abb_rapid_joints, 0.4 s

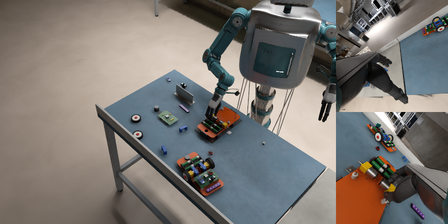R joints 6 27 -28 116 -6 -81 57, 418 -240 56, 4 0 -100, 92 -38 4, 28, tips 16 27 124, 24 70 126, 6 69 124. L joints 45 38 -15 122 41 -110 32, 467 280 327, 0 0 -100, -100 0 0, 96, tips 15 12 123, 21 -106 124, 4 -106 125. Torso joints 430. Base. Camera 1770 41 1389, -67 -28 -69, -38 92 0
T_ROB_R: MoveAbsJ [5.6,27.5,-27.9,115.6,-6.2,-81.0,57.5], vmax, fine, tool0;
T_ROB_R: g_MoveTo 28.0;
T_ROB_R: Set_thumb [15.7,26.6,123.9];
T_ROB_R: Set_index [23.9,70.1,125.7];
T_ROB_R: Set_middle [6.1,69.2,124.4];
T_ROB_L: MoveAbsJ [44.5,38.5,-15.1,122.0,41.3,-110.1,32.4], vmax, fine, tool0;
T_ROB_L: g_MoveTo 96.0;
T_ROB_L: Set_thumb [15.2,12.0,123.1];
T_ROB_L: Set_index [21.2,-105.7,124.2];
T_ROB_L: Set_middle [4.1,-106.2,125.3];
Set_torso [430.1];
Set_base [0.0,0.0,0.0];

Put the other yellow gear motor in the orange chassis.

T_ROB_R: MoveAbsJ [6.6,27.8,-26.9,118.6,-4.9,-84.6,56.2], vmax, fine, tool0;
T_ROB_R: g_MoveTo 33.8;
T_ROB_R: Set_thumb [14.6,22.4,125.0];
T_ROB_R: Set_index [24.0,70.0,125.7];
T_ROB_R: Set_middle [6.5,71.2,126.0];
Set_base [0.0,-0.1,0.0];
